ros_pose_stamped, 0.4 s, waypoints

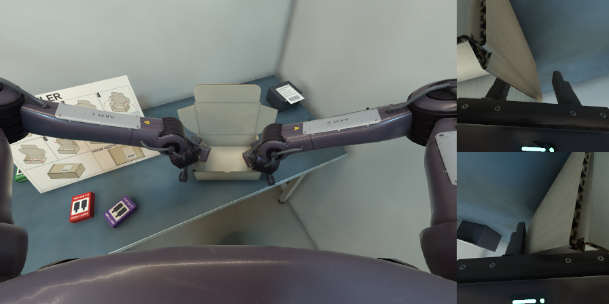R 526 -113 836, 69 -6 -72, -28 90 -34, 22. L 530 115 847, 65 -1 -76, 27 93 23, 60. Base. Head 0 56. Camera 121 -1 1419, 56 0 -83, 0 -100 0
right_pose: {position: {x: 0.5261, y: -0.1127, z: 0.8362}, orientation: {x: -0.200, y: 0.906, z: -0.111, w: 0.356}}
right_gripper: {position: 0.0218}
left_pose: {position: {x: 0.5301, y: 0.1151, z: 0.8465}, orientation: {x: 0.171, y: 0.921, z: 0.061, w: 0.344}}
left_gripper: {position: 0.0605}
base: {forward: 0.0000, left: 0.0000, turn_left: 0.000}
head: {pan: -0.002, tilt: 0.979}

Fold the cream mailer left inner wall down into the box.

right_pose: {position: {x: 0.5272, y: -0.1125, z: 0.8224}, orientation: {x: -0.207, y: 0.899, z: -0.122, w: 0.366}}
right_gripper: {position: 0.0167}
left_pose: {position: {x: 0.5297, y: 0.1150, z: 0.8466}, orientation: {x: 0.217, y: 0.897, z: 0.124, w: 0.363}}
left_gripper: {position: 0.0601}
base: {forward: 0.0001, left: 0.0001, turn_left: 0.000}
